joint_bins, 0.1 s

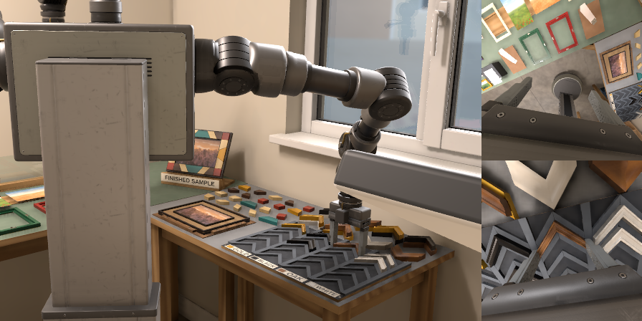R joints 46 80 -89 91 -47 -7 -29, 304 -604 20, 0 0 -100, -80 -61 0, 87. L joints 134 15 -133 76 -74 48 142, 587 236 498, 0 0 -100, 0 -100 0, 110. Torso joints 856. Base. Camera -1146 -184 619, 97 -8 -23, -8 -100 2

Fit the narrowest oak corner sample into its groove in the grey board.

128 128 128 128 128 128 128 236 128 128 128 128 128 128 128 255 128 128 128 128
